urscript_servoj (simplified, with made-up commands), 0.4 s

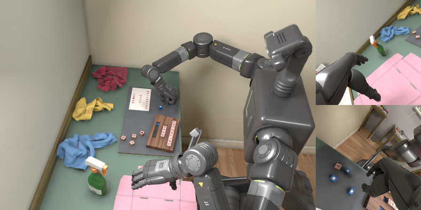R joints 90 36 -101 83 111 -106 -142, 424 -224 71, -1 1 -100, -99 -17 1, 13, tips 15 27 124, 15 66 126, 7 43 72, -10 41 65, -21 39 58. L joints 35 68 6 132 73 -103 37, 377 349 276, 0 0 -100, -100 0 0, 96, tips 15 12 123, 21 -106 124, 4 -106 125, -13 -107 122, -28 -104 102. Torso joints 239. Base. Camera 337 762 1014, 10 -71 -70, -97 -22 8
right: servoj([1.5778, 0.6200, -1.7564, 1.4432, 1.9351, -1.8452, -2.4749])
right: rq_move(221)
right: set_thumb([0.015, 0.027, 0.124])
right: set_index([0.015, 0.066, 0.126])
right: set_middle([0.007, 0.043, 0.072])
right: set_ring([-0.010, 0.041, 0.065])
right: set_little([-0.021, 0.039, 0.058])
left: servoj([0.6167, 1.1900, 0.1052, 2.3007, 1.2709, -1.8033, 0.6525])
left: rq_move(0)
left: set_thumb([0.015, 0.012, 0.123])
left: set_index([0.021, -0.106, 0.124])
left: set_middle([0.004, -0.106, 0.125])
left: set_ring([-0.013, -0.107, 0.122])
left: set_little([-0.028, -0.104, 0.102])
set_torso([0.239])
set_base([0.000, 0.000, 0.0000])

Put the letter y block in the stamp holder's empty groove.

right: servoj([1.5876, 0.7512, -1.8081, 1.4225, 1.7973, -1.8770, -2.7514])
right: set_middle([0.007, 0.043, 0.073])
right: set_ring([-0.010, 0.041, 0.066])
right: set_little([-0.022, 0.040, 0.059])
left: servoj([0.6158, 1.1898, 0.1054, 2.3005, 1.2701, -1.8030, 0.6521])
set_base([0.000, 0.000, -0.0001])
